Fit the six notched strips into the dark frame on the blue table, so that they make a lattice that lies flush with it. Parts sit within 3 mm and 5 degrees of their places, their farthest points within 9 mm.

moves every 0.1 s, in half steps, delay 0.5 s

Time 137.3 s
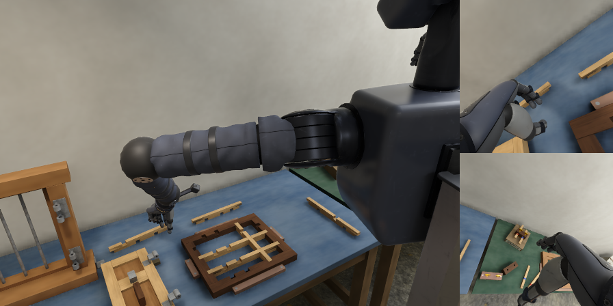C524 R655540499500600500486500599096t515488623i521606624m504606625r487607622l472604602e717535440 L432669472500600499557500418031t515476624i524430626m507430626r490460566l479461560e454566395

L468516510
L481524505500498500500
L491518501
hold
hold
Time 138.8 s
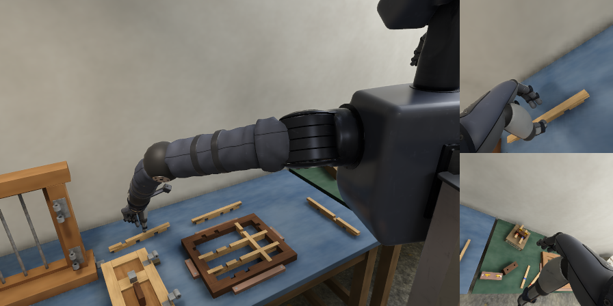C524 R655540499500600500486500599096t515488623i521606624m504606625r487607622l472604602e716535440 L412676480500600500559500419031t515476624i524430626m507430626r490460566l479461560e461578410

L500500500
Lt500497501i500505500m500505500
Li500506500m500506500
Lt500496500i500506499m500506499
Lt500494500i500506500m500506500
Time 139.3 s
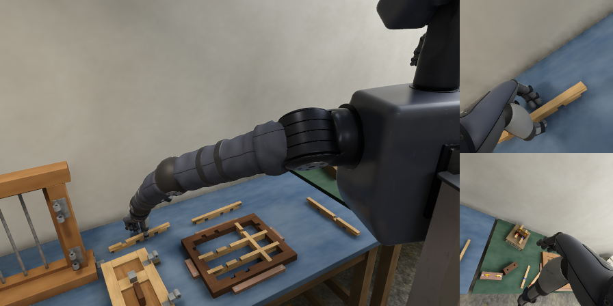C524 R655540499500600500486500599096t515488623i521606624m504606625r487607622l472604602e716535440 L412684479500600500559500419031t515476624i524430626m507430626r490460566l479461560e464586411

Lt500494500i500505500m500506500
Li500504500m500505500
Lt500495500i499506500m500506500
Lt499499500m500503500
Lt500496499i499501500m500502499
Lt500493498i500501499m499502498r500500498l500500498
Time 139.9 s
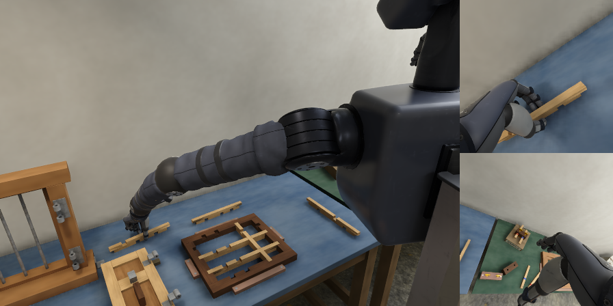C524 R655540499500600500486500599096t515488623i521606624m504606625r487607622l472604602e716535440 L412684480500600500559500419017t515470625i524438625m507438626r490460566l479461560e464586411

Li500500499r500500497
Ll500500497
Li499502499r500500497
hold
Lr500499498l500499498
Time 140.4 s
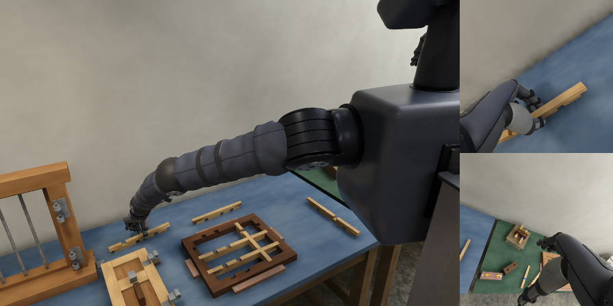C524 R655540499500600500486500599096t515488623i521606624m504606625r487607622l472604602e716535440 L412684480500600500559500419012t515469625i524442626m507442626r490460566l479461560e464586411

L500498500
L500486500
L499470502
L500454500
L501444498
L501450498e481444492
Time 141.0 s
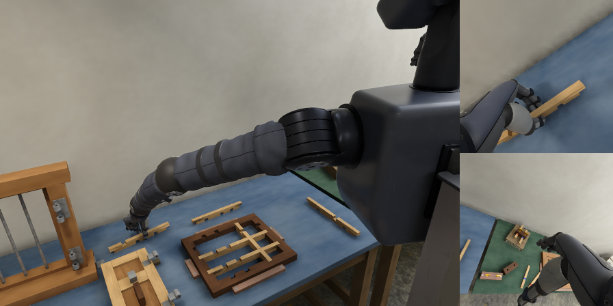C524 R655540499500600500486500599096t515488623i521606624m504606625r487607622l472604602e716535440 L412684480500600500559500419011t515467625i523441625m506441625r490460562l478460556e464586411

L503464499
L501482498
hold
L500500500
hold
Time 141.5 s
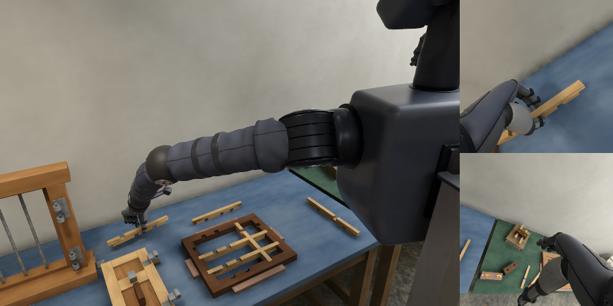C524 R655540499500600500487500599096t515488623i521606624m504606625r487607622l472604602e716535440 L411674480500600500559500420011t515467625i523441625m506441625r490459561l478459555e459573409

L502498501
L512498503500506500500
L524498504500514500500
L540498503500522500500
L552500504500530500500
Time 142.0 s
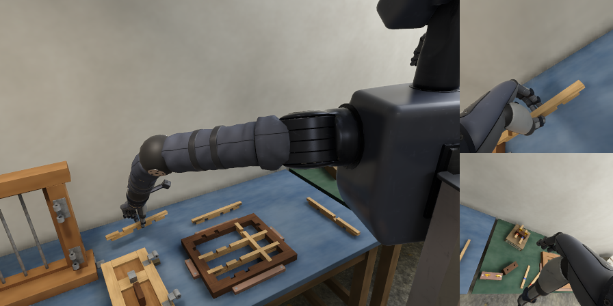C524 R655540499500600500486500599096t515488623i521606624m504606625r487607622l472604602e717535440 L412671479500600500559500419011t515467625i523441625m506441625r490459561l478459555e458571408

L560500501500534500500
L564500498500536500500
L563498493500536500500
L561498488500536500500
L558498485503538499500
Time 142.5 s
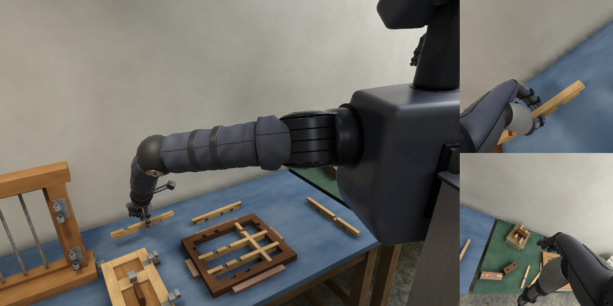C524 R655540499500600500486500599096t515488623i521606624m504606625r487607622l472604602e717535440 L420670480500600500546500411011t515467625i523441625m506441625r490459561l478459555e457570405

L557498482501538498500
L555498477500538500500
L554498474500538500500
L551498471500536500500
L552498469500536500500
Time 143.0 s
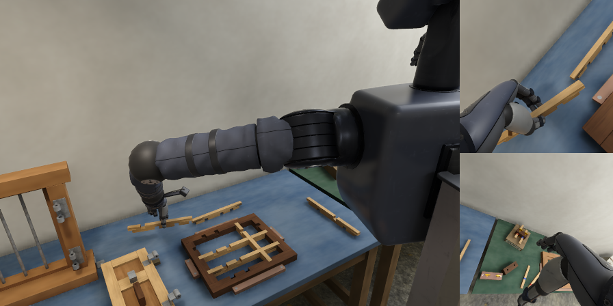C524 R655540499500600500486500599096t515488623i521606624m504606625r487607622l472604602e717535440 L436670478500600500513500401011t515467625i523441625m506441625r490459561l478459555e455571396

L550500467500538500500t499495498r500499499
L550500467500538500500
L549500466500536500500
L549500464500536500500
L549500464500538500500
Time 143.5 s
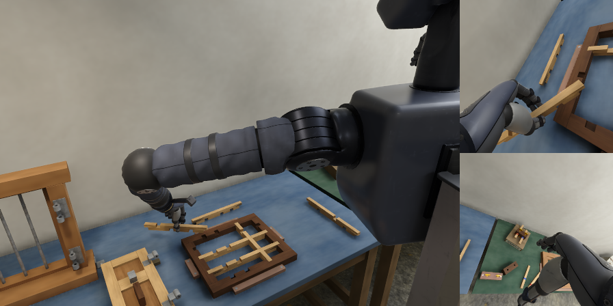C524 R655540499500600500486500599096t515488623i521606624m504606625r487607622l472604602e716535440 L451670470499600500478500402011t515467625i523441625m506441625r490459561l478459555e454570388

L547500463500538500500
L549500466500536500500
L549498466498536499500
L550500468498536499500
L549502470500536500500
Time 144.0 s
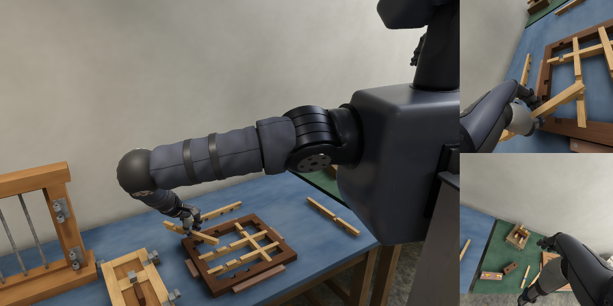C524 R655540499500600500486500599096t515488623i521606624m504606625r487607622l472604602e717535440 L464670460499600501445500416011t514467624i523441625m506441625r490458560l478459555e454568384

L548508472500536500500
L545514475500532500500
L530526484500520500500e502514516
L514532493498508499500
L502520501
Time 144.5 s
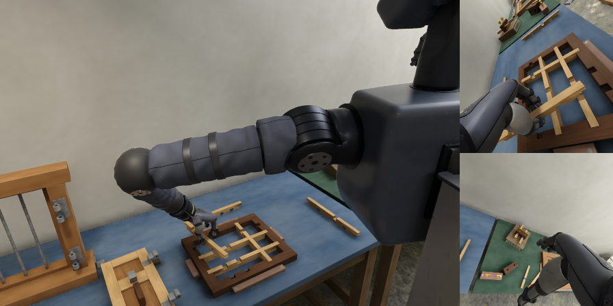C524 R655540499500600500486500599096t515488623i521606624m504606625r487607622l472604602e717535440 L478670451499600501420500440011t514467624i523441625m506441625r490458560l478459555e454567382

hold
L500500500
hold
L501500498
L499502497503498499500
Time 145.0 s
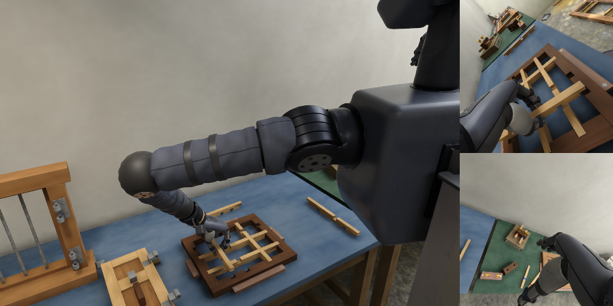C524 R655540499500600500487500599096t515488623i521606624m504606625r487607622l472604602e717535440 L484676447499600500411499454011t514467624i523441625m506441625r490458560l478459555e454571385

L498504495503498497500
L498506495503496497500
L500506494503496497500
hold
Lt501495499
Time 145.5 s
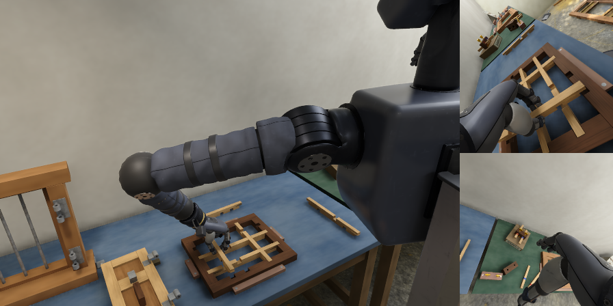C524 R655540499500600500487500599096t515488623i521606624m504606625r487607622l472604602e717535440 L484677447499600501411500453011t514467624i523441625m506441625r490458560l478459555e454571385

L500500500
hold
hold
L500500500501500498500
L501502498
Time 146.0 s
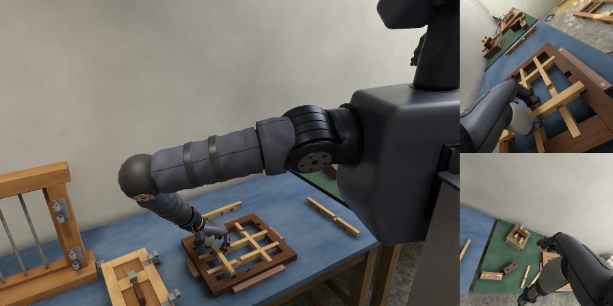C524 R655540499500600500487500599096t515488623i521606624m504606625r487607622l472604602e717535440 L484678446501600503412503452011t514467624i523441625m506441625r490458560l478459555e454571384

L501512498
L502520501
L502520501
L500520500
L500520500
